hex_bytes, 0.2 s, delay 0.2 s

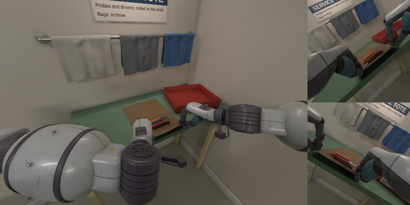R 147 391 422, -31 90 31, -50 -43 75, 0, tips 21 47 154, 29 64 155, 6 61 155. L -37 390 324, -5 90 44, 17 44 -88, 0, tips 22 -51 155, 30 -67 156, 6 -63 155. Base. Head -17 33. Camera 437, 0 54 84, 100 0 0

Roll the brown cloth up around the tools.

7FC8787C78F9802815FFF8008008008008008008008008007E37877CA7098077D8FFF800800800800800800800800800800800800800800
